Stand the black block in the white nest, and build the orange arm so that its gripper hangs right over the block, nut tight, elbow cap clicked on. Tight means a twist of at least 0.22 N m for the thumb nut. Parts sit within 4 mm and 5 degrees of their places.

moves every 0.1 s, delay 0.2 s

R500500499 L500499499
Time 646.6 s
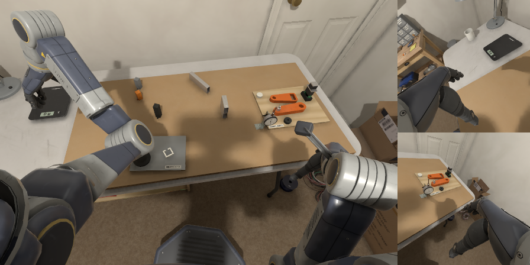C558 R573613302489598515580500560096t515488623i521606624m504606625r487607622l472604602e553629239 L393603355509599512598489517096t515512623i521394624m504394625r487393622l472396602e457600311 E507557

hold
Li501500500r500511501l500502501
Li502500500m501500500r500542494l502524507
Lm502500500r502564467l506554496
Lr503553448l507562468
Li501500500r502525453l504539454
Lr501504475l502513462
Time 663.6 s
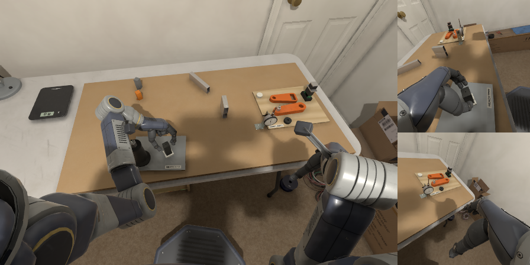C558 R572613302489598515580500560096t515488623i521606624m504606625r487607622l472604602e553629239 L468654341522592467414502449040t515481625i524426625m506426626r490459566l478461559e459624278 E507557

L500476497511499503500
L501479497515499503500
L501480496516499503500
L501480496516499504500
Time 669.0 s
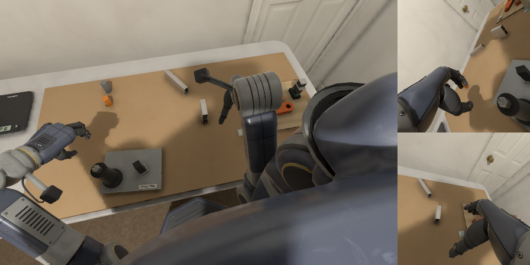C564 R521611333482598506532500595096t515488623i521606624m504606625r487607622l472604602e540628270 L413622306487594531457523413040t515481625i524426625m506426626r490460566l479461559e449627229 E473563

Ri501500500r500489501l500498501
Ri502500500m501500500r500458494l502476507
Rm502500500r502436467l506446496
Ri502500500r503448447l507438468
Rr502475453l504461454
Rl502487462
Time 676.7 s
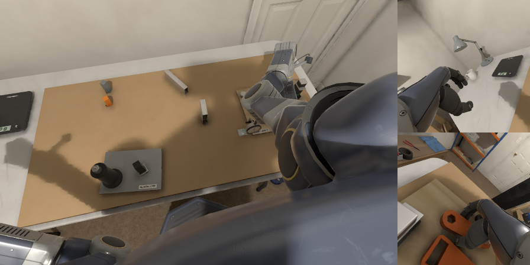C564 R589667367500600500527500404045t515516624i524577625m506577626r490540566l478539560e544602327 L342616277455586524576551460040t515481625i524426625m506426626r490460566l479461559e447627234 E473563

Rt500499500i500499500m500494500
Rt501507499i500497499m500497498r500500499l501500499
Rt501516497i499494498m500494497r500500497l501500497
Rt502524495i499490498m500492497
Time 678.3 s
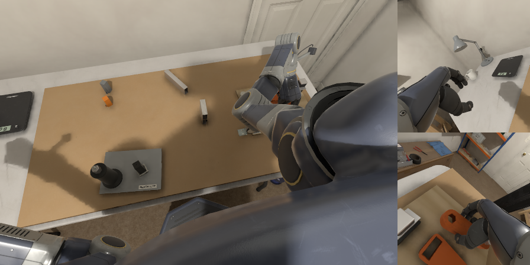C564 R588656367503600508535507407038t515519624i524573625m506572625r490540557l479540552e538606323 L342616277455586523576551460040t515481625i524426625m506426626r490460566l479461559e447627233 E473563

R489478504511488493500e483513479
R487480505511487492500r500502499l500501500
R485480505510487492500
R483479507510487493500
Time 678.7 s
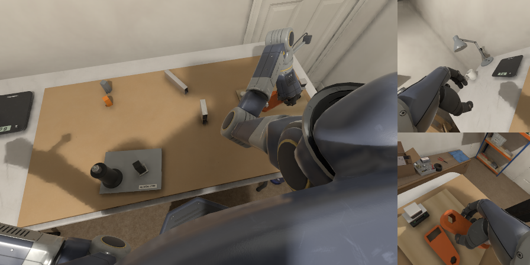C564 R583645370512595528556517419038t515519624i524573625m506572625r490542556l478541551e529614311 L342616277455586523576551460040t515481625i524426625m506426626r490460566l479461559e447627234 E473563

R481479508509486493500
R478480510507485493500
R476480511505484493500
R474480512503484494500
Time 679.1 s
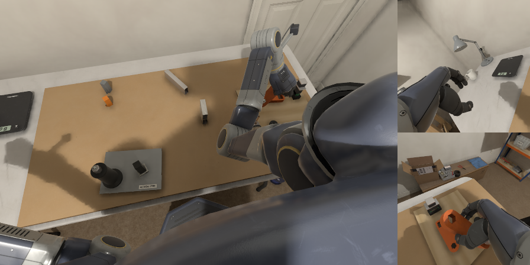C564 R576637374514590542572520433038t514519624i524573625m506572625r490543556l478542551e527618304 L342616277455586524576551460040t515481625i524426625m506426626r490460566l479461559e447627234 E473563

R472480513500483495500
R471481512499482495500
R471483510499483495500
R470484508499483496500
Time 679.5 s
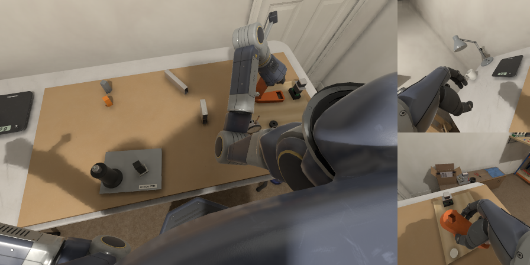C564 R564628380511587548588514454038t514519624i524573625m506572625r490543556l478542551e525619301 L342616277455586524576551460040t515481625i524426625m506426626r490460566l479461559e447627234 E473563

R470484507500482496500
R469486505500482496500
R469488503500483495500
R469489501500483495500
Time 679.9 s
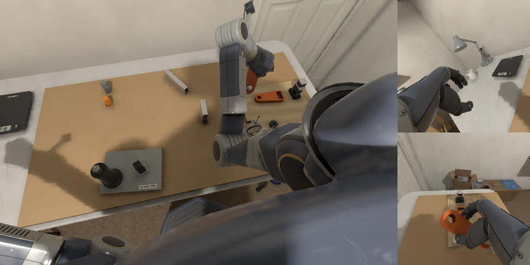C564 R549621384503587549598507483038t514519624i524573625m506572625r490543556l478542551e523619299 L342616277455586524576551460040t515481625i524426625m506426626r490460566l479461559e447627234 E473563

R468489499500482496500
R467490498500482496500
R467491497501482496500
R468492495501482496500
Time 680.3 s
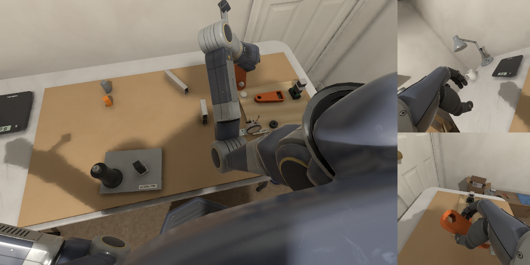C564 R536617384497587549600500506038t514519624i524573625m506572625r490543556l478542551e522620297 L342616277455586524576551460040t515481625i524426625m506426626r490460566l479461559e447627234 E473563

R468493493501483495500
R467493493501483495500
R467494492501482496500
R468494490501482496500
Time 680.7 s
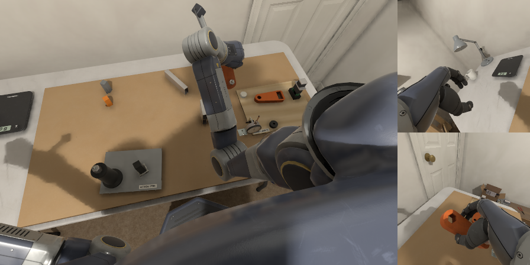C564 R521614382491587548594493532038t514519624i524573625m506572625r490543556l478542551e523621293 L342616277455586524576551460040t515481625i524426625m506426626r490460566l479461559e447627234 E473563

R468494488502482496500
R468495487502483496500
R468496486502483496500
R468497485502482496500
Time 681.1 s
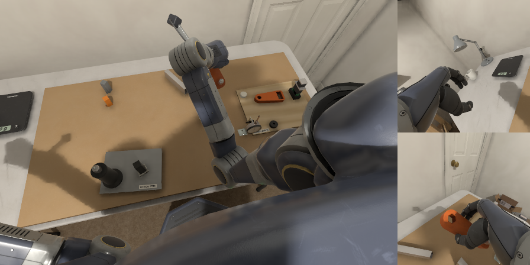C564 R506612378483587546581486556038t514519624i524573625m506572625r490543556l478542551e524623289 L342616277455586524576551460040t515481625i524426625m506426626r490460566l479461559e447627234 E473563

R469497483502482496500
R469497482502482496500
R469498481502483497500
R469499480502483497500
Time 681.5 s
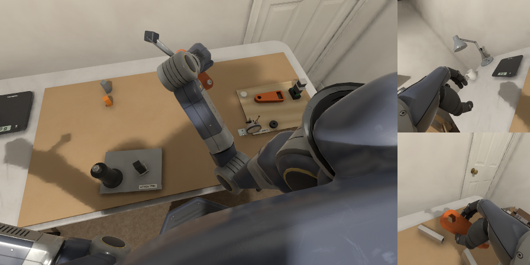C564 R491611371477587544563479575038t514519624i524573625m506572625r490543556l478542551e526624285 L342616277455586524576551460040t515481625i524426625m506426626r490460566l479461559e447627234 E473563

R470499479503482496500
R471499478503482496500
R472500477503482497500
R472500476503482497500
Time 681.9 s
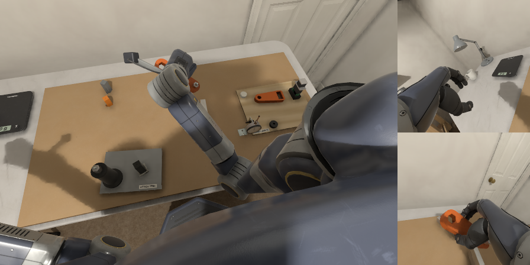C564 R477610362471587540539473588038t514519624i524573625m506572625r490543556l478542551e528625282 L342616277455586524576551460040t515481625i524426625m506426626r490460566l479461559e447627234 E473563

R473500476503483497500
R473501475504483497500
R474501474504482497500
R475502474504482497500
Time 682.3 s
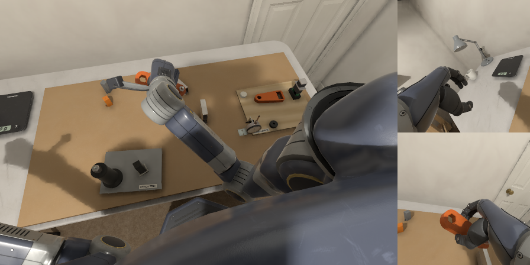C564 R464611352465587536513467593038t514519624i524573625m506572625r490543556l478542551e531626279 L342616277455586524576551460040t515481625i524426625m506426626r490460566l479461559e447627234 E473563

R476502473504483497500
R477503473504483497500
R477503473504482497500
R478503473504482498500
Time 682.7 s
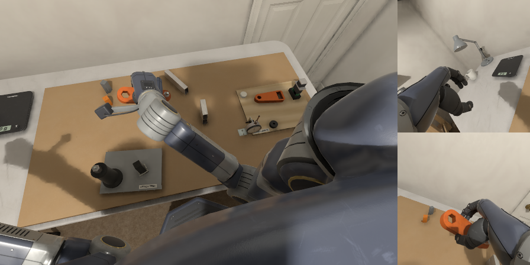C564 R453612340461587531486461591038t514519624i524573625m506572625r490543556l478542551e534627277 L342616277455586524576551460040t515481625i524426625m506426626r490460566l479461559e447627234 E473563

R479504473504483498500
R480504473503483496500
R481504473502483494500
R482504475501484493500
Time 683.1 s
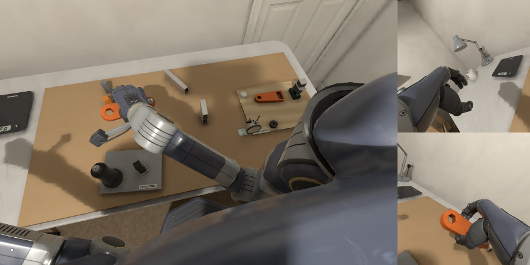C564 R442614328457587525461457582038t514519624i524573625m506572625r490543556l478542551e536627275 L342616278455586524576551460040t515481625i524426625m506426626r490460566l479461559e447627234 E473563

R484504477500485491500
R485504479498486489500
R486504480498486488500
R487505481498487487500
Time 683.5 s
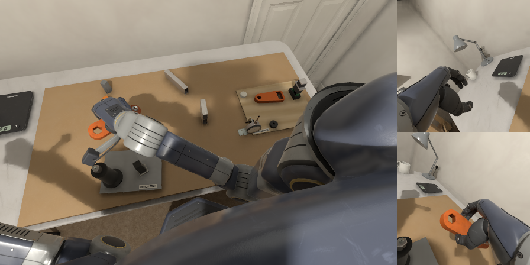C564 R435616317464592516438463569038t514519624i524573625m506572625r490543556l478542551e532627278 L342616278455586524576551460040t515481625i524426625m506426626r490460566l479461559e447627234 E473563

R488505481497488487500
R488506481497488487500
R489507482497487487500
R490509483497489488500
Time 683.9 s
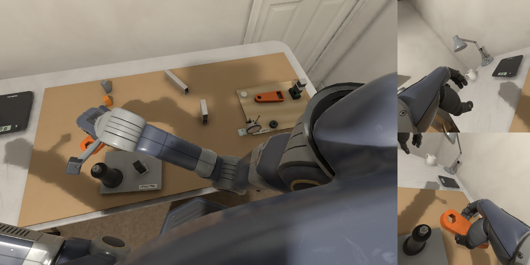C564 R429619309480598507420480556038t514519624i524573625m506572625r490543556l478542551e522624283 L342616277455586524576551460040t515481625i524426625m506426626r490460566l479461559e447627234 E473563

R492511484497491489500
R495514488498494492500t503522495
R497513494499498495500
R500508497
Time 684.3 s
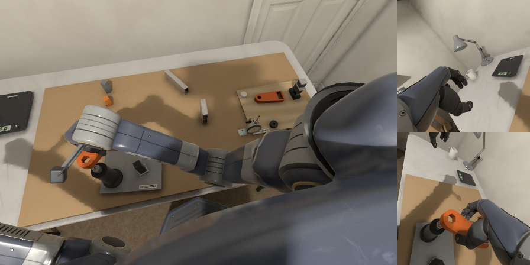C564 R425624302497600501410497543038t514519624i524573625m506572625r490543556l478542551e514620287 L342616277455586524576551460040t515481625i524426625m506426626r490460566l479461559e447627234 E473563

hold
hold
hold
R501499500
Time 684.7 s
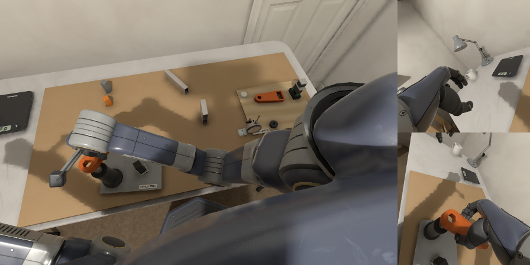C564 R425627300500600500410500543038t515519624i524573625m506572625r490543556l478542551e513620287 L342616277455586524576551460040t515481625i524426625m506426626r490460566l479461559e447627234 E473563

hold
R502499500
hold
hold
R501499500
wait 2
R502500499502499499500
R502501498504498499500
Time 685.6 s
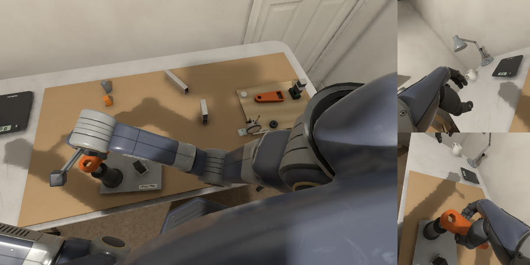C564 R425627301500600500410500543038t515519624i524573625m506572625r490543556l478542551e513620287 L342616277455586524576551460040t515481625i524426625m506426626r490460566l479461559e447627234 E473563

R502503498503498499500
R502504499
R502504500t501522495
R501504500
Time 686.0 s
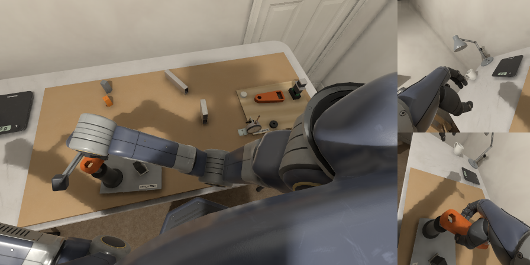C564 R425629300502600504409500541038t515519624i524573625m506572625r490543556l478542551e513620287 L342616277455586524576551460040t515481625i524426625m506426626r490460566l479461559e447627234 E473563

R501505499
R501505499
R502505499
R502504500
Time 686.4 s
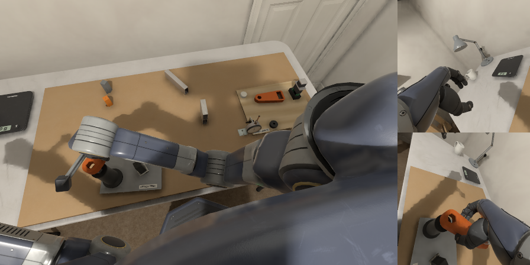C564 R425631300502600504409500541038t515519624i524573625m506572625r490543556l478542551e514620286 L342616277455586524576551460040t515481625i524426625m506426626r490460566l479461559e447627234 E473563

R501504500
R501504500
R501505499
R501505499
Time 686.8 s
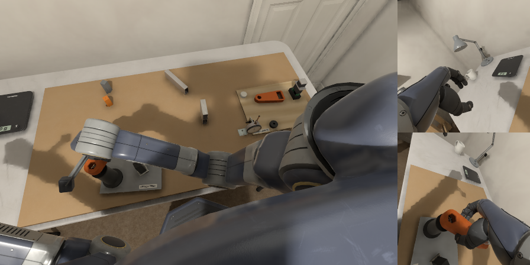C564 R425633301502600504409500541038t515519624i524573625m506572625r490543556l478542551e515621286 L342616277455586524576551460040t515481625i524426625m506426626r490460566l479461559e447627234 E473563

R502504499
R502504499
R501504500
R501505500
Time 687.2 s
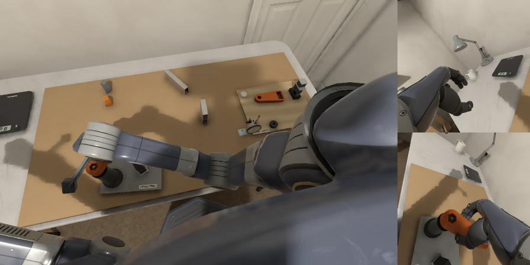C564 R425636300502600504409500541038t515519624i523573625m506572626r490543556l478542551e517622285 L342616277455586524576551460040t515481625i524426625m506426626r490460566l479461559e447627234 E473563

R501504499
R501502499
R502502499
R501503500
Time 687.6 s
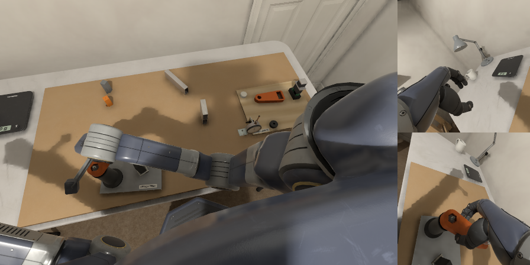C564 R425638300502600504409500541038t515519624i523573625m506572625r490543556l478542551e517622285 L342616277455586524576551460040t515481625i524426625m506426626r490460566l479461559e447627234 E473563

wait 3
Rt500511498i500495499m500495498
R501501499t500501500i500500501m500500501
Rt500499500i500502500m500502500
Rt500498500i500503500m500503500
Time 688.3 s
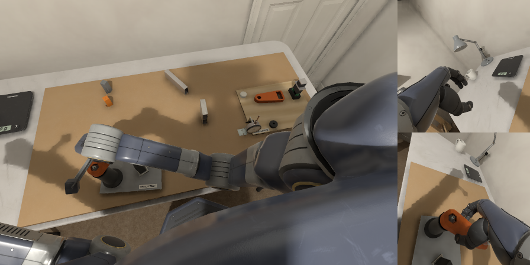C564 R425638301502600504409500541039t515518624i524573625m506572626r490543556l478542551e517622285 L342616278455586524576551460040t515481625i524426625m506426626r490460566l479461559e447627234 E473563

Rt500497500i500504500m500504500
R502500500t500493500i500508500m500509500r500499502l500499501
Rt500492500i500507500m500509500r500497503l500500503
Rt500495500i500506500r500498506l500499504
Rr500499504
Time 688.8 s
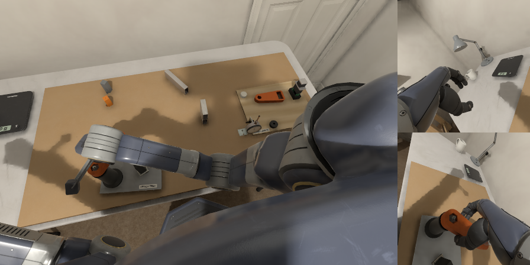C564 R425638300502600504409500541048t515514624i524578625m506577626r490543556l478542551e518622285 L342616278455586524576551460040t515481625i524426625m506426626r490460566l479461559e447627234 E473563

R501498500r500500503l501498505
R501491499r500500502l501498503
R501482499r500500502l501499503
R501476500500500502500r500500502
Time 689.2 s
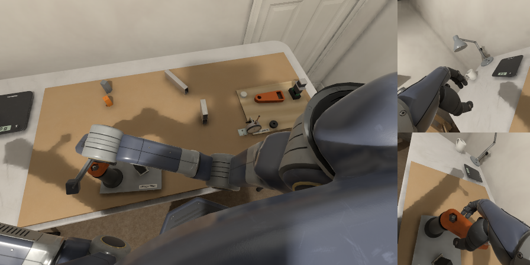C564 R425638300502600504409500541059t514509624i524584625m506584626r490540562l478540557e517622285 L342616277455586524576551460040t515481625i524426625m506426626r490460566l479461559e447627234 E473563

R502475500501500504500r500500502l500500502
R503481499501500508500r500500502
R503488499501500512500r500500502
R504491500502500514500
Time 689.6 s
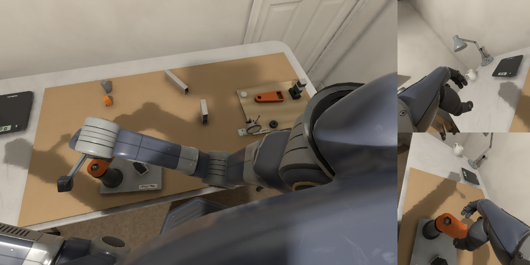C564 R425629300499600505409497541059t514509624i524584625m506584626r490540564l479539559e515621286 L342616277455586524576551460040t515481625i524426625m506426626r490460566l479461559e447627234 E473563

R504491500502500515500
R504492499502500514500
R503494499502500512500
R502496500502500509500
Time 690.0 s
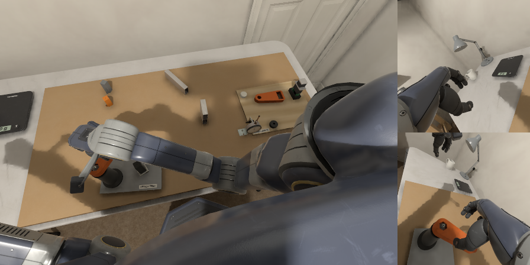C564 R425624300479598507411478540059t514509624i524584625m506584626r490540566l478539560e524624283 L342616277455586524576551460040t515481625i524426625m506426626r490460566l479461559e447627234 E473563

R502497500501500506500
hold
R501499499500500501500
hold
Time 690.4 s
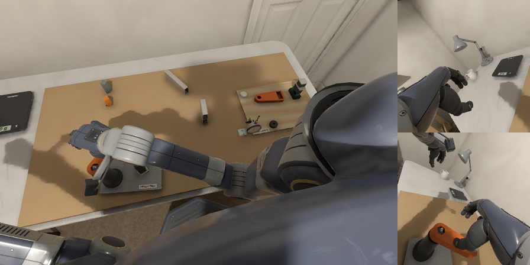C564 R425622301466593509415465540059t514509624i524584625m506584626r490540566l478539560e531626279 L342616278455586524576551460040t515481625i524426625m506426626r490460566l479461559e447627234 E473563

hold
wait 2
B496501503
B486505514
R502499498 B472509528
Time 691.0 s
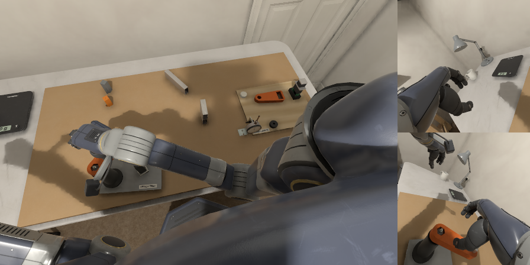C564 R425622300465593509415464540059t514509624i524584625m506584626r490540566l478539560e531626279 L342616278455586524576551460040t515481625i524426625m506426626r490460566l479461559e447627234 E473563

B459512540
B450515548
B446516551
B448515550
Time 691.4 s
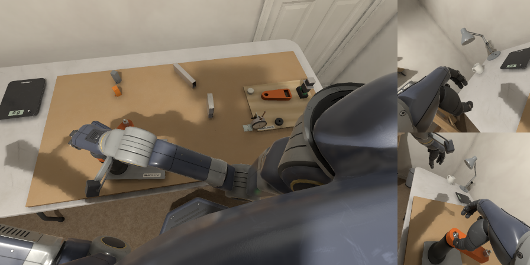C564 R426622299465593509415464540059t514509624i524584625m506584626r490540566l478539560e532626276 L343616276455586523576550460040t515481625i524426625m506426626r490460566l479461559e448627231 E473563

B454513544
B466510534
B480506520
hold
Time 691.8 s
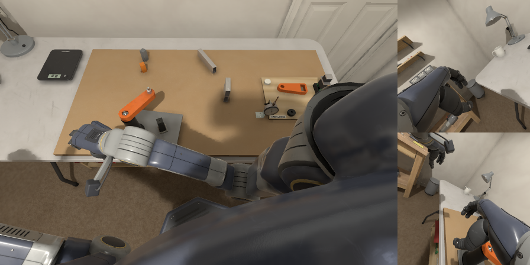C564 R425622301465593510415464539059t514509624i524584625m506584626r490540566l478539560e531626280 L343616278455586524576551460040t515481625i524426625m506426626r490460566l479461559e447627236 E473563

hold
hold
hold
hold
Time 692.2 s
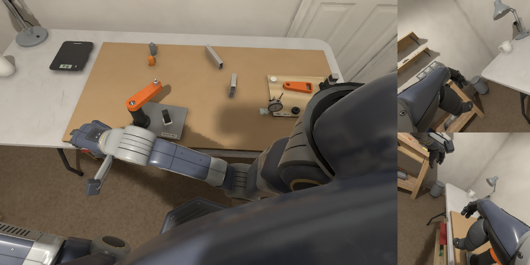C564 R425622301465593509416464540059t514509624i524584625m506584626r490540566l478539560e531626279 L342616278455586524576551460040t515481625i524426625m506426626r490460566l479461559e447627235 E473563

hold
hold
hold
hold
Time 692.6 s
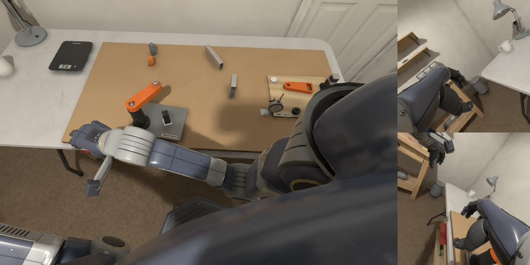C564 R425622301465593509415464539059t514509624i524584625m506584626r490540566l478539560e531626279 L342616278455586524576551460040t515481625i524426625m506426626r490460566l479461559e447627234 E473563

hold
R508499506500500501500
R516498515501501502500t501501500
R523497527503502504500
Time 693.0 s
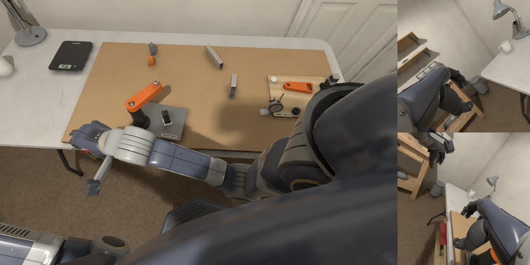C564 R425622300465593509415464540059t514509624i524584625m506584626r490540566l478539560e531626279 L342616278455586524576551460040t515481625i524426625m506426626r490460566l479461559e447627234 E473563

R527497536504503506500
R529497541506504506500
R529496542508504504500i500499500m500499500
R530496543509504502500
